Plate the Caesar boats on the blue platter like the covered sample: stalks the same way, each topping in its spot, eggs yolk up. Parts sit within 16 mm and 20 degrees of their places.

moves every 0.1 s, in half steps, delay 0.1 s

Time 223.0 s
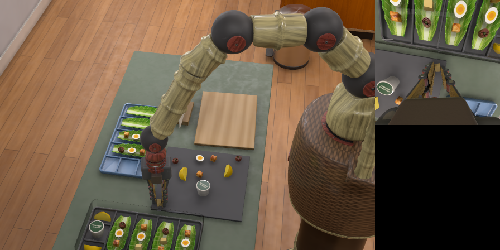C543 R469855541501600500400501497016e525696546

R501496502498500501495
R503494500
R503478500
R503458503
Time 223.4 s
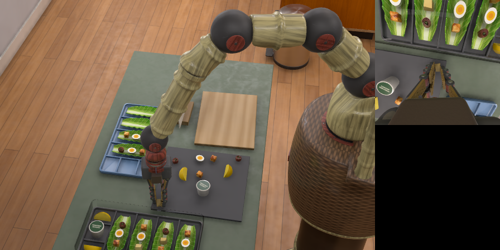C543 R469854541500600500400500497015e525696546

R497440515
R495436535502502499500
R487440568502506499500
R481450599500508500500
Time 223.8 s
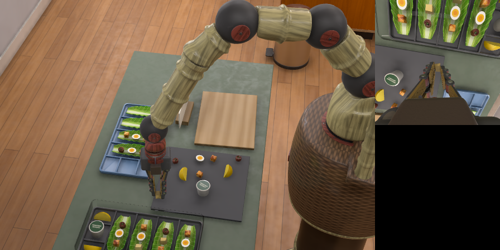C543 R469845544500600500400500497015e528689548

R478464617500508500500
R476474621500510500500
R476486621502510499500
R476492621503510500500
